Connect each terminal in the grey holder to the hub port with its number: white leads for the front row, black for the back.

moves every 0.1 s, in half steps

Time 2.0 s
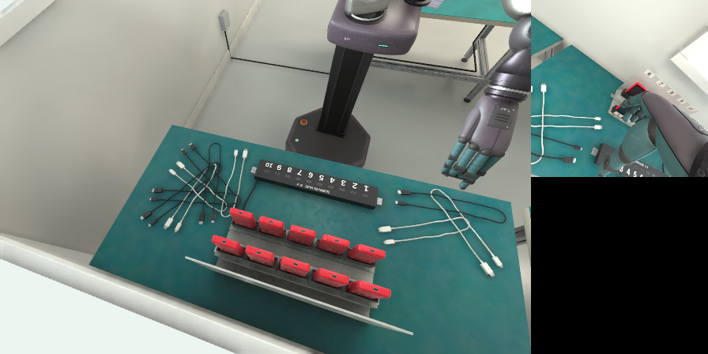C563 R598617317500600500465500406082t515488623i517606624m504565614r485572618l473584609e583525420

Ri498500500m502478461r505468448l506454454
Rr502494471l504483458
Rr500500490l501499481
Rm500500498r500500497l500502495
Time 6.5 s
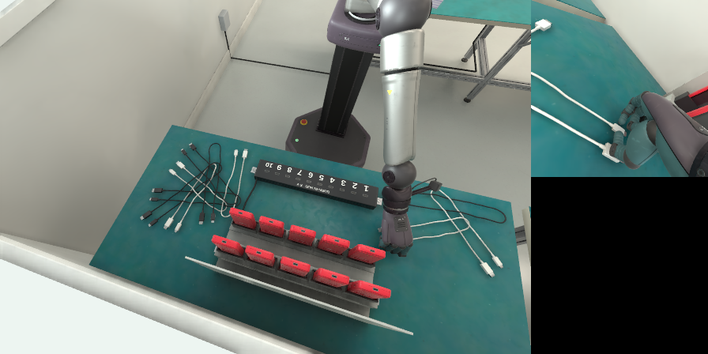C563 R581688289499600491512492401004t517533606i518559608m506543574r490540566l479539560e565577384

Ri501495500
Rt501503500i500495500
Rt501500500i499500500
Rt501501499i500498499m500500499r500500499l500500499
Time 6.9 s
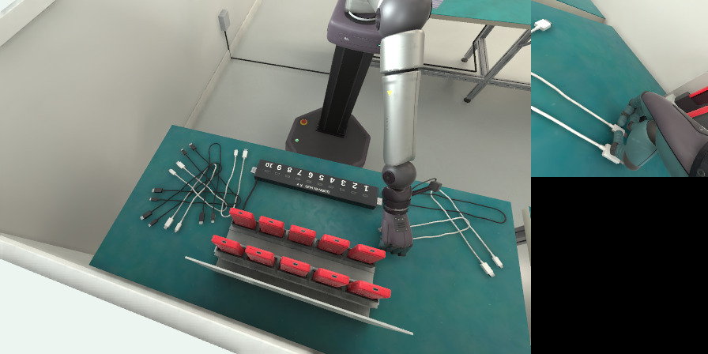C563 R581688289499600491512491401001t517533606i519556608m506543574r490540566l479539560e565578383

Rt501503498i501497498m500500497r500500497l500500497
R500504493l501500497
R501504481t501503498i501496498m500500497r500500497
R503502470t501503499m500500497r500500497l501501498
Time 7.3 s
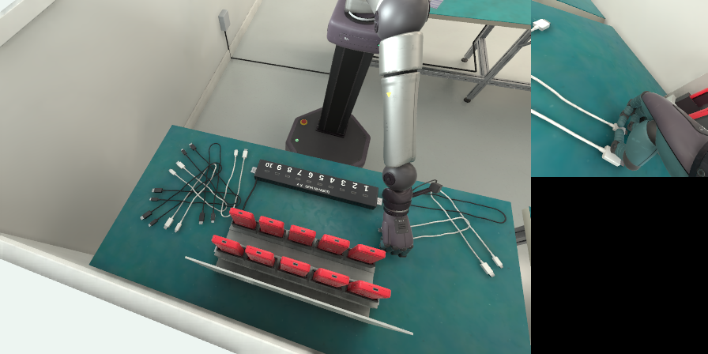C563 R581688287499600491512491401000t517536604i520553606m506543570r490540562l479539557e565579383

R502504467i500498500l500500498
R501502476t500500501i499502501m500500499r499500500l500500499
Rt500497501i498508503m500500502r500500502l500500502
Rt500495502i498511503m500499504r500500504l500500502
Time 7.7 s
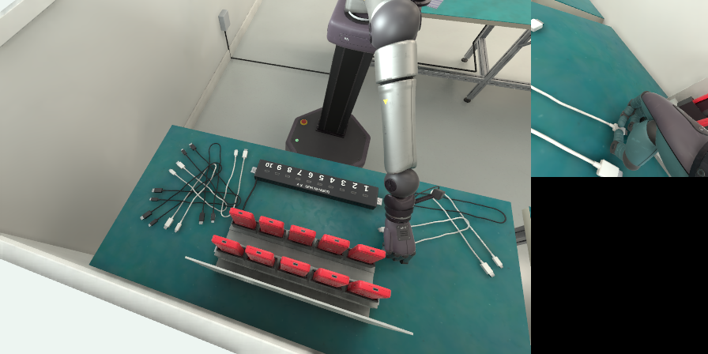C563 R581688283499600491512491401000t518534606i519555606m507543570r490540562l479540556e563583383

Rt500495502i498511503r500501503
Rt500497500i499509502m500500502r500500502l500500502
R499496502i500503500m500501502r500500502
Rl500500502
Ri500499500
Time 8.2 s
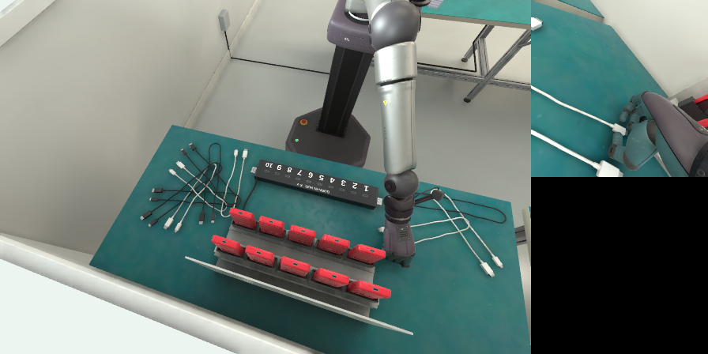C563 R581689283499600491512491401009t517530606i518565608m507543574r490540566l479539559e563584383

R498504503i500499500
R496510502
R496512502
Rt500500501
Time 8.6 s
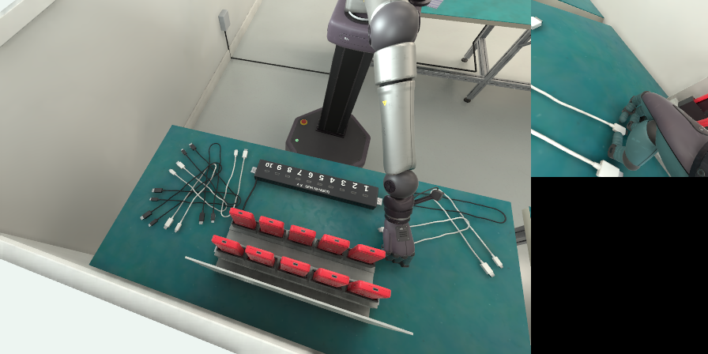C563 R581689283499600491512491401009t518530605i518564608m507543574r490540566l478539559e563585382

hold
hold
Rt499504501i500495500
hold
Rt500504501i501495500
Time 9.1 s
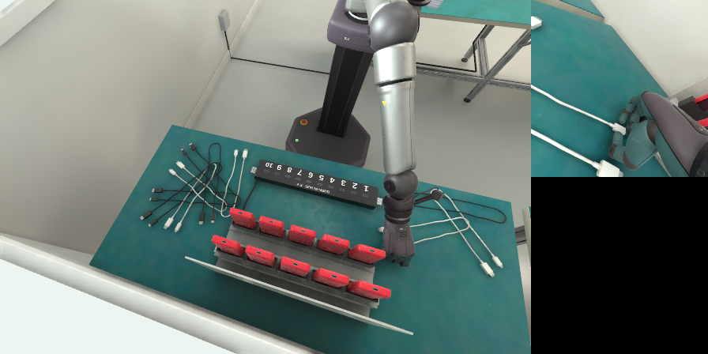C563 R581689283499600491512491401006t518531605i518561608m507543574r490540566l478539559e563585382

Ri501495500
Rt500503501i501495500
Rt500503501i500495500
Rt500503499i500497498m500500499r500500499
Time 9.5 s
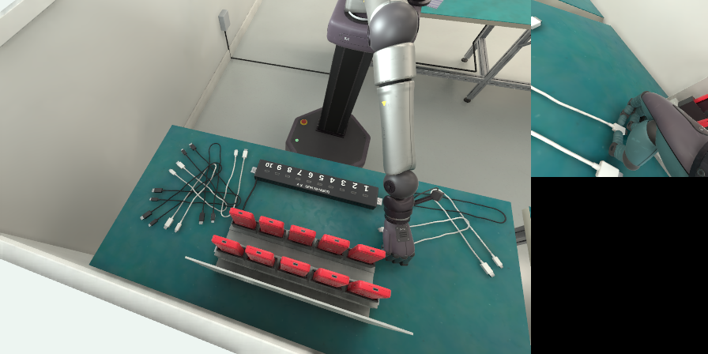C563 R581689283499600491512491401003t518532606i519557609m507543574r490540566l478539559e562585382

Rt501507497i501493495m500500497r500500497l500500498
Rt501510495i502490493l501500497
Rm500500497r500500497
Rt501511495i503488493m500500497r500500497l501501498
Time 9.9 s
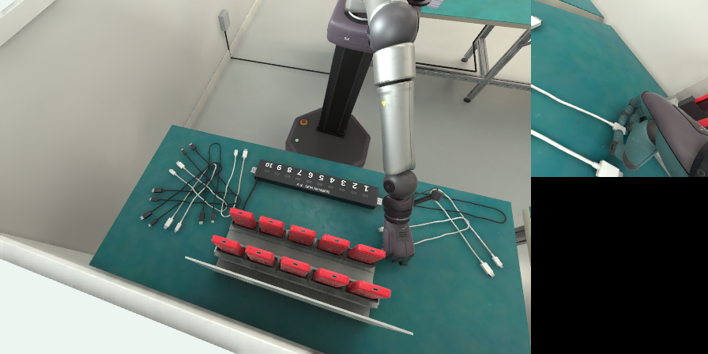C563 R581689283499600491512491401001t518534605i518557608m507544571r490540563l479540557e562585382

Rm500500497r500500497l501500498
Rm500500497r500500497l500500498
hold
Rm500500497r500500497l500500498
R500506503
